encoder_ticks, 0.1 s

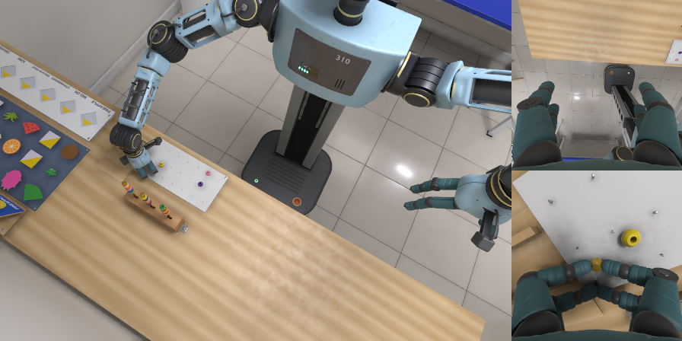R joints 36 55 -52 70 66 -72 -54, 476 -427 -8, 0 0 -100, 45 89 0, 8, tips 19 -12 108, 19 12 108, -19 6 107, -19 -5 107. L joints 164 53 -137 89 128 -110 116, 404 341 518, 0 0 -100, 0 -100 0, 112, tips 19 66 131, 19 -66 131, -19 -66 131, -19 66 131. Torso joints 770. Base. Camera 716 68 1078, -36 -12 -93, -47 88 6
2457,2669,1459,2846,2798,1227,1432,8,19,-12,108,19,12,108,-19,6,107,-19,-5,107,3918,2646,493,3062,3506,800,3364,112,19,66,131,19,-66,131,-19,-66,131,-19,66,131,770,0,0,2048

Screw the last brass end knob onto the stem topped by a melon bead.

2457,2669,1459,2846,2798,1227,1432,0,19,-6,105,19,3,102,-19,0,102,-19,0,102,3918,2646,493,3062,3506,800,3364,112,19,66,131,19,-66,131,-19,-66,131,-19,66,131,770,0,0,2048
